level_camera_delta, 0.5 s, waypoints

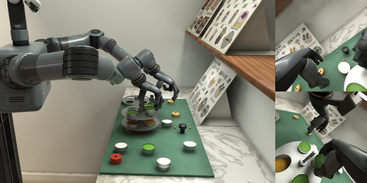R 54 424 1090, -2 100 -1, 94 2 33, 43, tips 17 15 124, 26 75 124, 6 75 124, -14 43 57. L 139 423 1216, 0 100 0, -100 0 1, 59, tips 17 -9 124, 27 -84 125, 6 -84 125, -13 -40 67. Base. Camera 561, 0 31 95, 100 0 0

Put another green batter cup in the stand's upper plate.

R500517500501501499485t501522496i499490498m500489497r500500500 L500500500500500500501t500501500i500500500m500500500r500500499 B499500500
